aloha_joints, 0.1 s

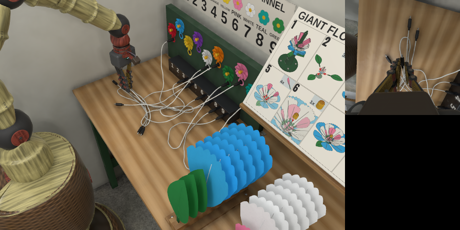R joints -20 -2 34 101 2 47 -90, 476 173 77, -1 1 -100, 94 34 -1, 11. Torso joints 67. Camera 179 -831 919, 32 63 -71, 88 -48 -4
[-0.357, -0.027, 0.587, 1.765, 0.027, 0.822, -1.577, 0.08, 0.067]

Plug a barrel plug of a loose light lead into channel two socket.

[-0.344, 0.008, 0.560, 1.712, 0.018, 0.861, -1.172, 0.00, 0.067]
